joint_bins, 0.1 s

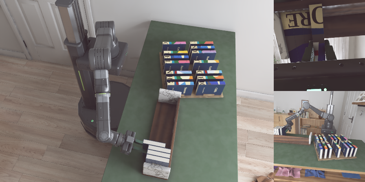R joints 74 75 47 84 69 -118, 453 -625 99, 96 1 -27, -1 100 0, 24. Torso joints 504. Base. Camera 531 -1148 1281, -14 59 -80, 97 23 0

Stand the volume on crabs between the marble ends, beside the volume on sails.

128 128 128 128 128 128 90 128 128 128 128
